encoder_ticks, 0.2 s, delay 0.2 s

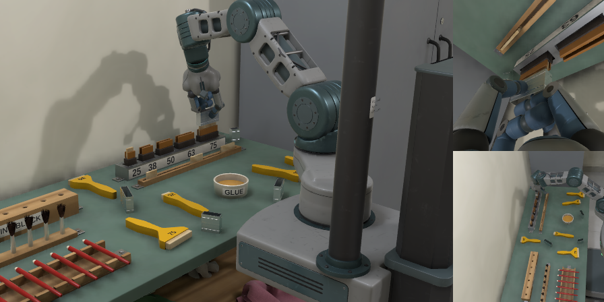R joints 45 -39 44 68 37 50 -40, 683 -311 116, 15 -40 -90, 99 7 13, 13, tips 0 -15 157, -15 0 128, 0 17 161, 23 0 97. Torso joints 567. Base. Camera -534 1012 615, 62 -72 -33, -75 -66 2
2558,1599,2550,2825,2467,2614,1592,13,0,-15,157,-15,0,128,0,17,161,23,0,97,567,0,0,2048

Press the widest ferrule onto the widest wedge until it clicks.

2566,1589,2556,2839,2451,2595,1610,0,0,-6,153,-18,0,125,0,4,155,24,0,98,567,0,0,2048
